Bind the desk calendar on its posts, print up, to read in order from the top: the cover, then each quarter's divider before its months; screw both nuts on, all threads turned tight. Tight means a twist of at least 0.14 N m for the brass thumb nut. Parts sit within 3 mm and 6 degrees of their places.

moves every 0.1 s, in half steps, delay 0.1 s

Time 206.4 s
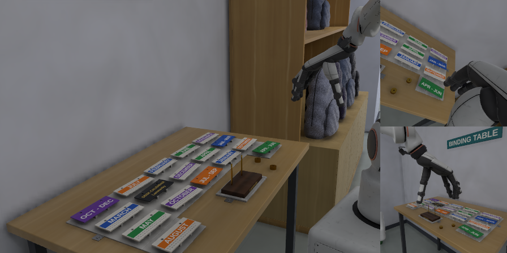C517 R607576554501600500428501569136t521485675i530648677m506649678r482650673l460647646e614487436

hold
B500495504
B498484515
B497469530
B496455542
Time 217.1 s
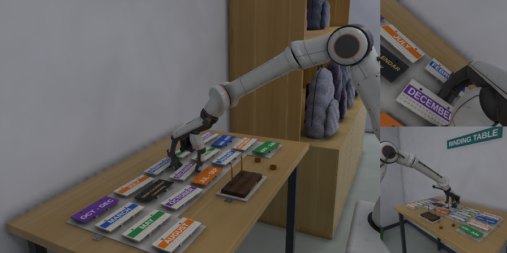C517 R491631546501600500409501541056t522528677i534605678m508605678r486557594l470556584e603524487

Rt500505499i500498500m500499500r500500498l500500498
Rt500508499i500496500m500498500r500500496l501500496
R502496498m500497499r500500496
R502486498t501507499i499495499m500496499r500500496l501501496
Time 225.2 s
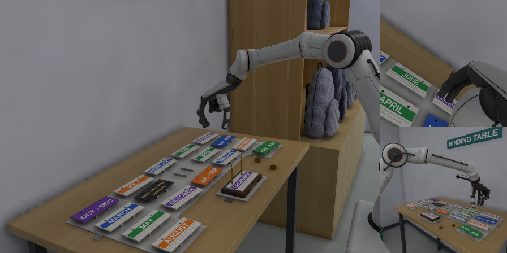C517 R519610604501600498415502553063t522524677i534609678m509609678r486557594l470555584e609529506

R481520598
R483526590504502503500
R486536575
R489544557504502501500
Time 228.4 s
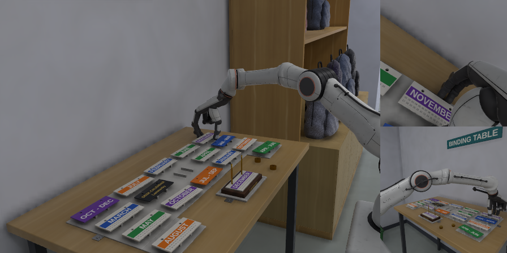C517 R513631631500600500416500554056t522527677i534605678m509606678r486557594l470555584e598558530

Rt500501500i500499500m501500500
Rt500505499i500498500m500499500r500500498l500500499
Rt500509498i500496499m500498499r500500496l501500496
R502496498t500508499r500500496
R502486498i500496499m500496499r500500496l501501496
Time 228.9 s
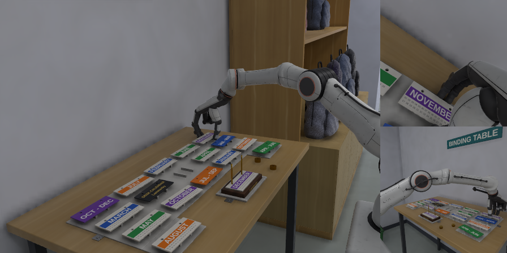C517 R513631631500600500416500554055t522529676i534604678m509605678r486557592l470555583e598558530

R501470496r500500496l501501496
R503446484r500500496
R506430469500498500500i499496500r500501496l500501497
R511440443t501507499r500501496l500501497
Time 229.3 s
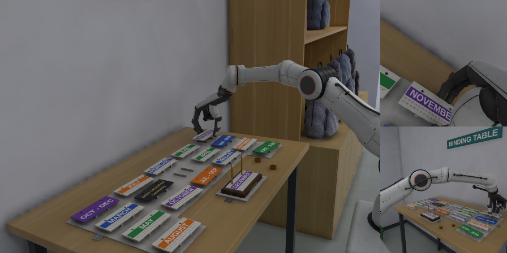C517 R513626630500600500416500554054t521529677i534604677m509604678r486557587l470556578e599556529

R515464421
R518476406r500501496l500501497
R522478398500498498500
R520478396
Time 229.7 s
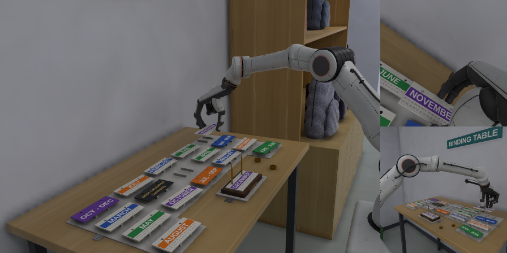C517 R516616615499600500416499554054t522529677i533604678m509604678r486558583l470558575e605538516

R520480398498498500500r499502498l500501499
R520478396
R520478394
R520478396496498497500r500502499
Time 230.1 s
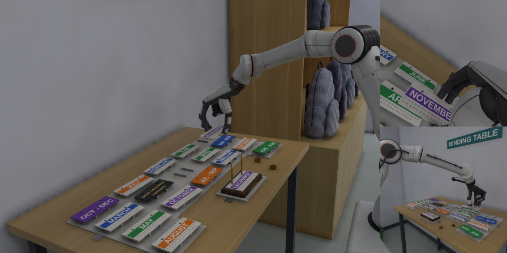C517 R521612593499600501415499553054t522529677i533604678m509604678r486559580l469559573e613524498

R520480398496496497500
R520480396
R522478398
R522482396
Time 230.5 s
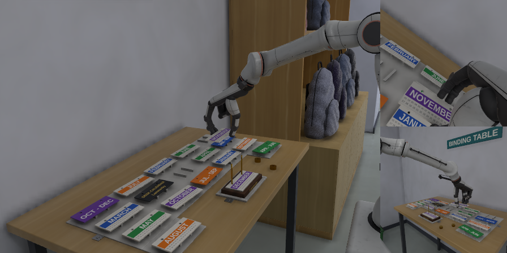C517 R526608570499600501415499552054t522529677i533604678m509604678r486561579l469559572e623516482

R520486396496498499500
R520494396
R520502398
R520510398498498498500
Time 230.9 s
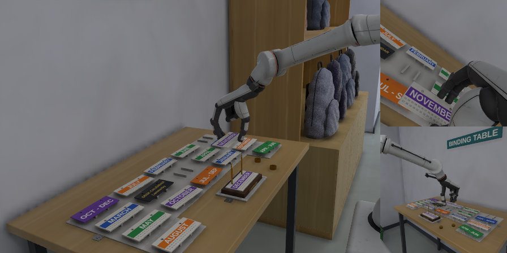C517 R531605548499600500414499551054t522529677i533604678m509604678r486561579l469559572e636513467

R519512400498496498500
R517510410
R515508423496498499500
R510506447
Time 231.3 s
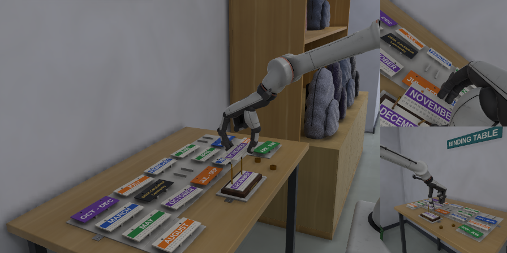C517 R536608526499600501413499550054t522529677i533604678m509604678r486561579l469559572e649514457

R506504467
R501500482
hold
hold
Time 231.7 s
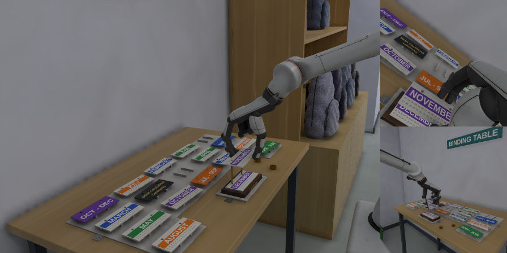C517 R538609518499600500413499550054t522529677i533604678m509604678r486561579l469559572e654515455

hold
hold
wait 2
R502500502
hold
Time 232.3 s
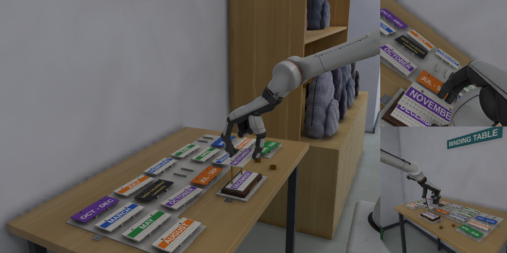C517 R537609518500600499413500550054t522529677i533604678m509604678r486561579l469559572e654514455

hold
hold
R500500500
R502504500498502502500
R502506500
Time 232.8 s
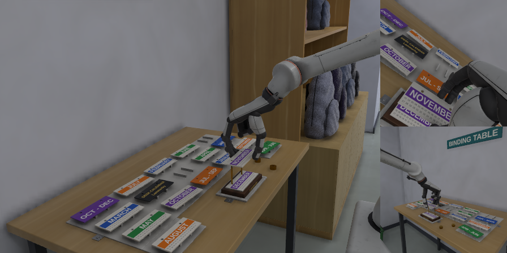C517 R537609518499600499413500550054t522529677i533604678m509604678r486561579l469559572e654514455

R502508500498500502500
R500510500
R500510500
R500510500
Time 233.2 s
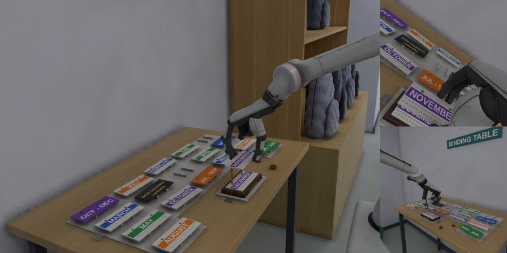C517 R538611518499600498413500550054t522529677i533604678m509604678r486561579l469559572e653514455

R502510500
R502506500
hold
hold
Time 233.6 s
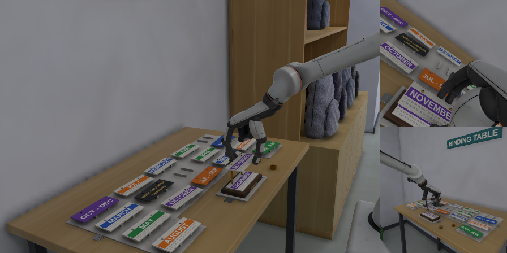C517 R538613518499600498413500550054t522529677i533604678m509604678r486561579l469559572e653514455

R500504500
R500512500
R502522500
R502530500
R500532500
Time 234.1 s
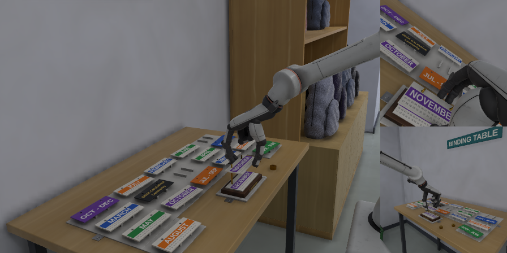C517 R538616518499600498413500550054t522529677i533604678m509604678r486561579l469559572e652514456

R500534500
R502530500
R502524500
R502520500
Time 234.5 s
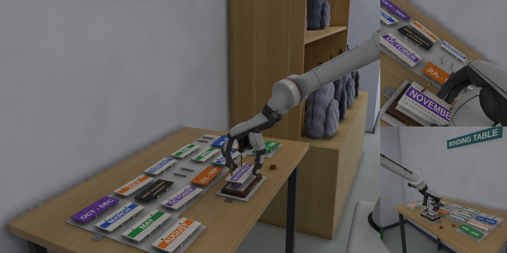C517 R538623518499600497413500550054t522529677i533604678m509604678r486561579l469559572e649513458

R500516500
R500510500502502502500
R500504500
R502500500
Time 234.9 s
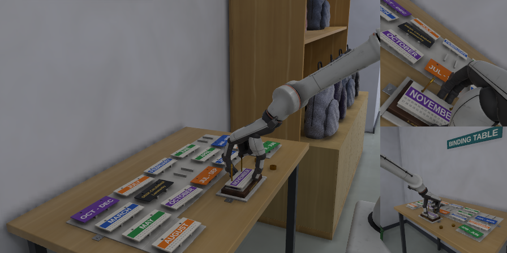C517 R537627518498600498414500551054t522529677i533604678m509604678r486561579l469559572e647513459

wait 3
R500500500t500504500i500498500m500498500
R500502500t501500500i500499500m500499500
R500500500t500499500i500501500m500501500
R502494500t500498500i500502500m500502500
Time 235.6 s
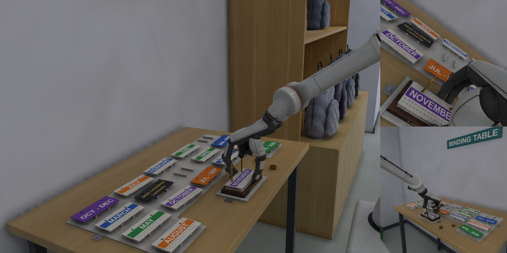C517 R537627518498600498414499551055t522528677i534604678m509604678r486561579l469559572e647513459

R502484500t500498500i500503500m500503500
R502470500t500497500i500503500m500503500
R500444500i500503500m500503500r500498505l501498504
R498420500500500498500l500498504
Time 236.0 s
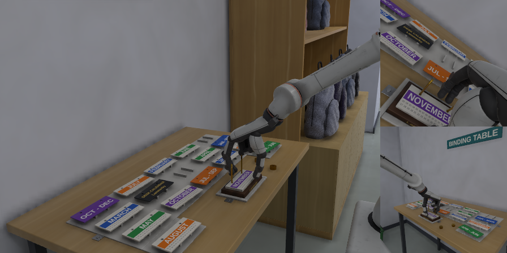C517 R538624518498600498414499551060t522525677i534607678m509607678r486561579l469559572e649514458

R483410495t499499500r500497510l501497508
R464416487500502498500l501498506
R434448475r500500505l501500505
R411482466500502498500r500500503l500500502
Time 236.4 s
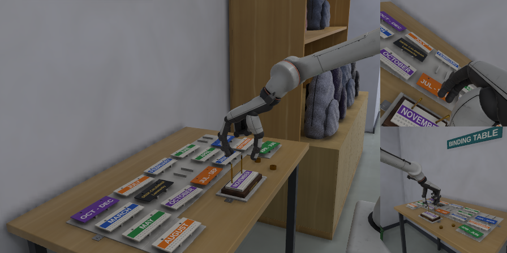C517 R534606516498600499414499552064t521524677i534609678m509609678r486558589l469556580e653514456

R400500460500504498500r500500503l500500503
R400502460
R400508460500502502500r500499502l501500502
R403518465500502502500
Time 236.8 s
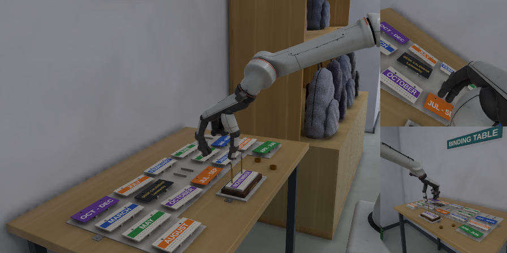C517 R513604508500600500416500554064t521524677i534609678m509609678r486558593l469556584e639513464

R411540466500502502500
R426560473500502502500
R450568482500502502500
R473564491502502502500
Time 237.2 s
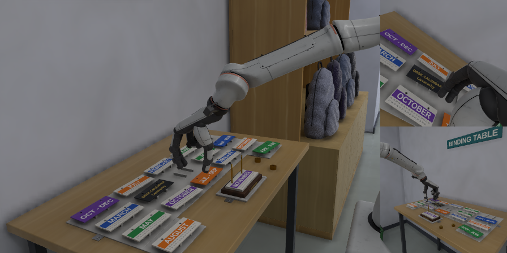C517 R494612500501600500417501555064t521524677i534609678m509609678r486557594l470556584e621515468

R489548494
R498532498
hold
R504502503
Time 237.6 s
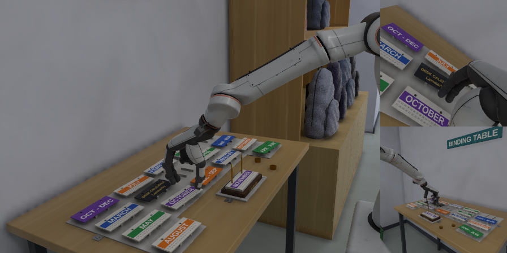C517 R490623498501600500417501556064t521524677i534609678m509609678r486557594l470556584e614517468

hold
R502500500500502500500
hold
hold
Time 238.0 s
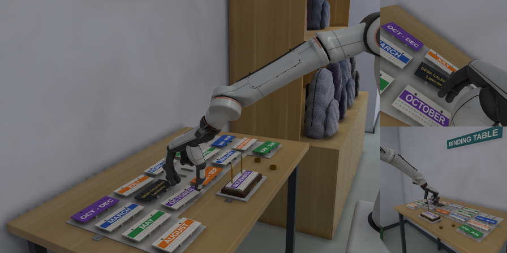C517 R490624499500600500417500556064t521524677i534609678m509609678r486557594l470556584e613517468

hold
hold
R504496501
hold
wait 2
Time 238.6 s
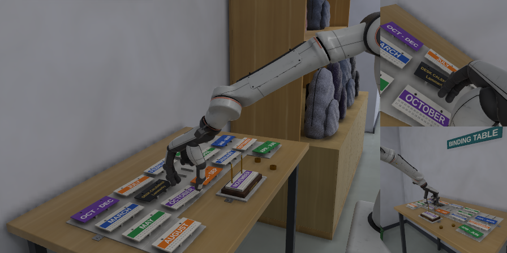C517 R490624499500600500418500557064t521524677i534609678m509609678r486557594l470556584e614517468

R502508500
R500516498
R502526498
R502530500
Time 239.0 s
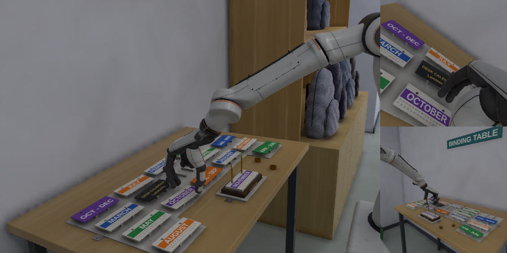C517 R490626498500600500418500557064t521524677i534609678m509609678r486557594l470556584e613517468

R502524500
R502514500
R502504500
hold
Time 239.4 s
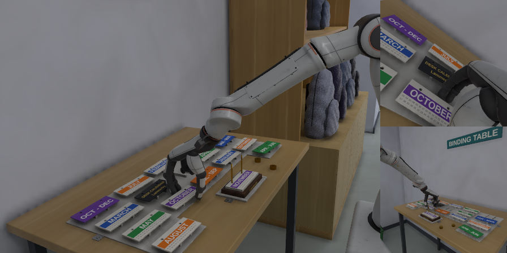C517 R490631498501600500418500557064t521524677i534609678m509609678r486557594l470556584e610518469

hold
Rt500503500i500497500m500497500
Rt500506500i500495500m500495500
Ri500495500m500495500
Rt500505500i500495500m500495500
Rt500501500i500499500m500499500
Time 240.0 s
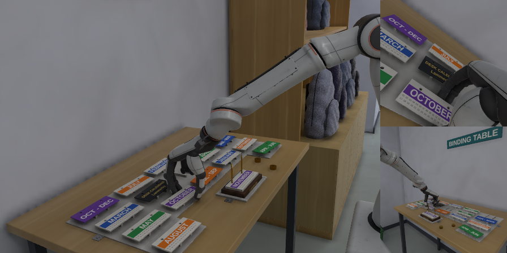C517 R490631498500600500418500557056t521528677i534605678m509605678r486557594l470556584e610518469

Rt500504499i500498499m500499499r500500499l500500499
Rt501508498i500496499m500497499r500500496l500500496
Rl501500496
R502496500r500500496l501501496
R502486500m500496499r500500496l501501496
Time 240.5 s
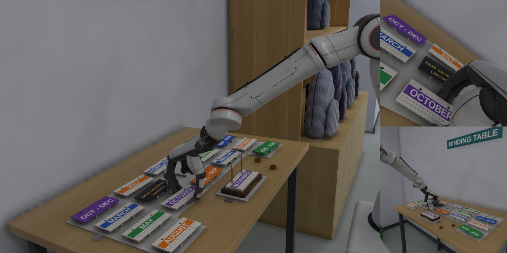C517 R490631498500600500418500557054t521529676i534604678m509604678r486557590l470556581e610518469

R504470501r500500496
R510442502500498502500r500501496l500501497
R519422506r499501496l500501497
R538414513498496500500
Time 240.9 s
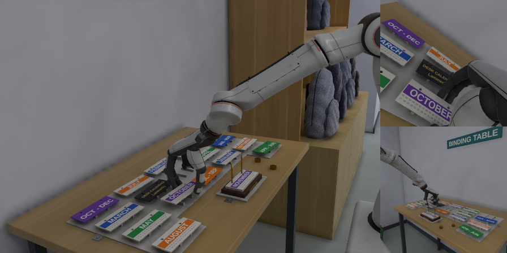C517 R491625499500600500417500556054t522529676i534604678m509604678r486557586l470557577e614517468

R557420521498496500500r499501496l500501497
R574436529498496500500
R587458535498496500500
R596484539r500502498l500501498
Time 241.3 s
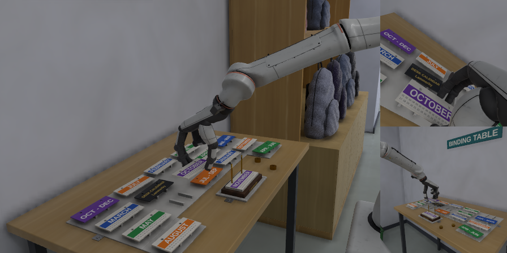C517 R501608503499600500416499554054t522529676i534604678m509604678r486558581l469558574e629513466

R600500540500498500500
R600508540498496500500
R596510539498496498500r500502499
R583510534500498498500
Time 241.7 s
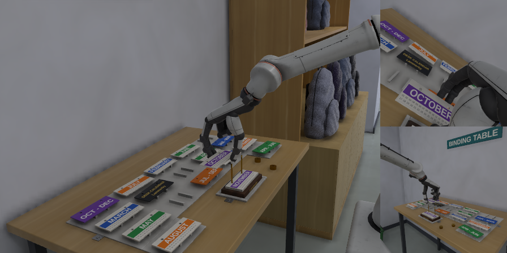C517 R522607512498600499414499552054t522529676i534604678m509604678r486560579l469559572e646513461

R570508528500498498500
R551506520
R530504514
R513502507
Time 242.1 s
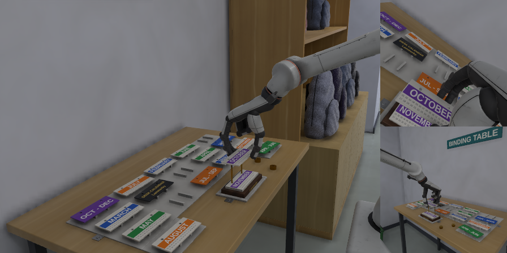C517 R537608518497600498414499550054t522529676i534604678m509604678r486561579l469559572e654514455

hold
hold
hold
R502500500
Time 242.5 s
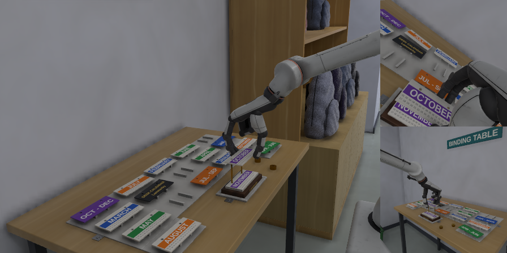C517 R538608519499600498414499550054t522529676i534604678m509604678r486561579l469559572e654515454

hold
R502500500500498500500
R500502500
R500504500502500500500
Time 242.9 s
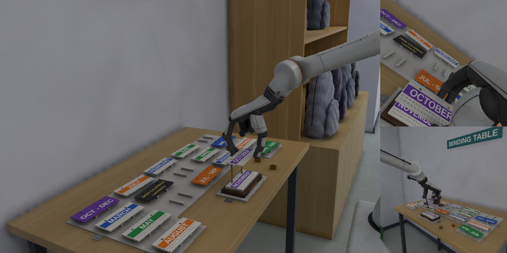C517 R539609519499600499413500550054t522529676i534604678m509604678r486561579l469559572e654515454

R500506500
R502508500
R502510500
R500510500
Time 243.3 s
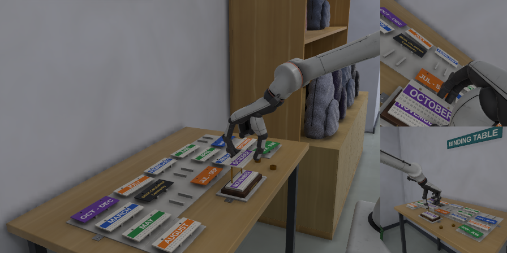C517 R539610519499600499413499550054t522529676i534604678m509604678r486561579l469559572e654514454

R500508500
R500510500
R502510500
R502508500
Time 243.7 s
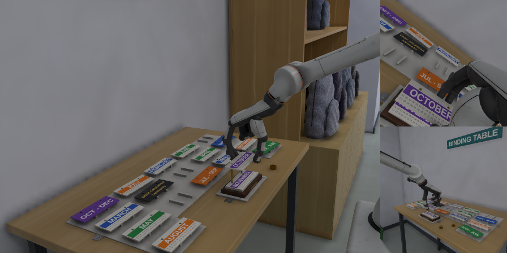C517 R538613519499600499413499550054t522529676i534604678m509604678r486561579l469559572e653514455

hold
hold
hold
R500506500
R500516500
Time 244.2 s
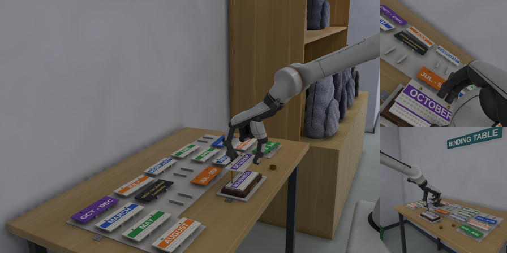C517 R539613519499600499413499550054t522529676i534604678m509604678r486561579l469559572e653514455

R500528500
R500536500
R502538500
R502534500500500500500
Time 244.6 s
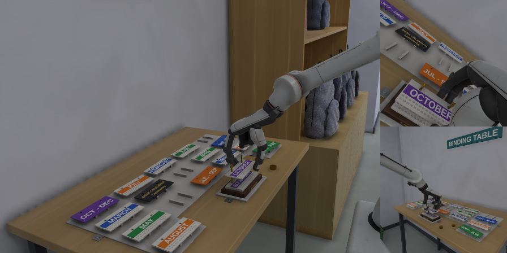C517 R538620519499600499413499550054t522529676i534604678m509604678r486561579l469559572e651514457

R500528500
R500522500
R502514500
R502508500
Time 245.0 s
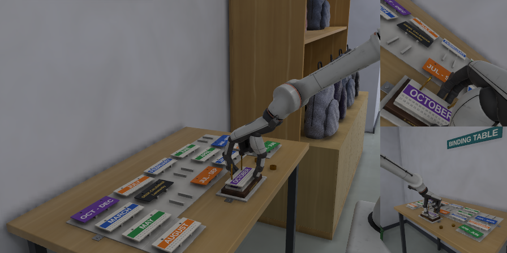C517 R538626519499600499413500550054t522529676i534604678m509604678r486561579l469559572e648513459

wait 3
Rt500503500i499498500m500498500
R500500500t500501500i500499500m500499500
Rt500499500i500501500m500501500
R502496500t500499500i500502500m500502500
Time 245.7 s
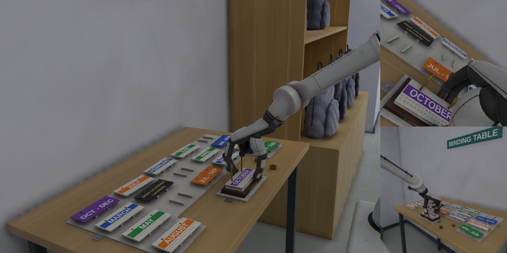C517 R538627519499600499413499550055t521528676i534604678m509604678r486561579l469559572e647513459

R502484500t500498500i500503500m500503500
R500468500t500497500i500503500m500503500
R500442500t500498500r500499502l500499502
R498418500i500502500m500502500r500498506l500499504
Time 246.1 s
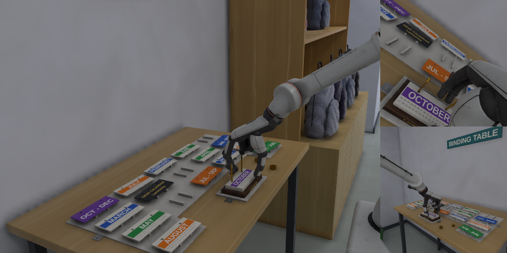C517 R538624519499600499413499550060t521526676i534607678m509607678r486561579l469559572e649513458

R483410495t500499500r500498505l501497508
R460418488r500498509l501498505
R430452482r500499506
R407482476r499500505l500500502
